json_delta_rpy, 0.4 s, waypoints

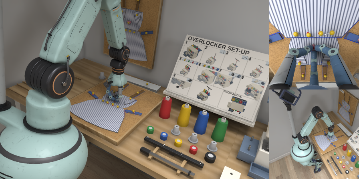R 362 -18 17, -1 0 -100, 53 85 0, 7, tips 0 -12 147, 11 5 147, -9 5 146. Base. Camera -525 -574 668, 78 40 -49, 50 -86 9

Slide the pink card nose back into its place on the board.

{"arm": {"position": {"x": 4.2, "y": 1.2, "z": -1.1}, "rotation": {"roll": 0.0, "pitch": 0.0, "yaw": 0.7}, "grip": 0.00, "thumb": {"thumb_x": 0.0, "thumb_y": 4.4, "thumb_z": -2.0}, "index": {"index_x": -5.5, "index_y": -2.4, "index_z": -2.5}, "middle": {"middle_x": 4.4, "middle_y": -2.7, "middle_z": -2.2}}, "base": {"forward": 0.1, "left": 0.0, "turn_left": 0.0}}
